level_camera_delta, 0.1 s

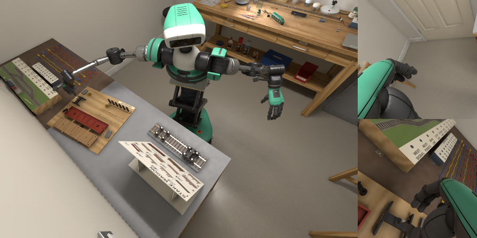R -830 886 832, 0 100 0, -87 0 48, 29, tips 15 25 124, 23 69 125, 6 69 125, -10 40 66, -21 39 60. L 453 797 567, 0 100 0, -10 0 100, 96, tips 15 12 123, 21 -106 124, 4 -106 125, -13 -107 122, -28 -104 102. Base. Camera 1826, -5 84 55, 100 5 0

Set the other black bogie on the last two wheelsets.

R501523498500500500501t500500500r500501500l500500500 L500500500 B500500500
